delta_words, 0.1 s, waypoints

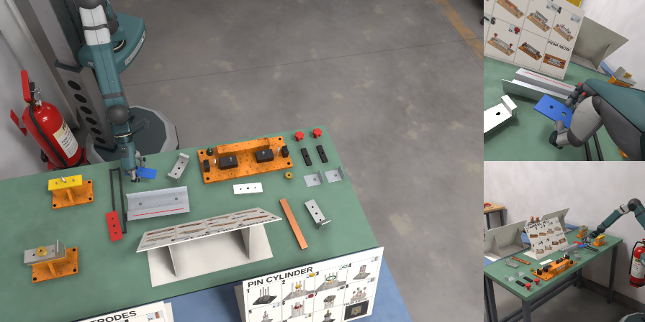R -284 1193 637, 31 95 -6, -10 -3 -99, 21, tips 17 21 107, 17 71 108, 6 44 65. Base. Camera 1259, 6 86 51, 100 -7 0

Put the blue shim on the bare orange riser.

R left 7 up 18 near 1 tipaway 1 ccw 1 tipleft 1 close 15t500508497i501492497m500500499 B500500500
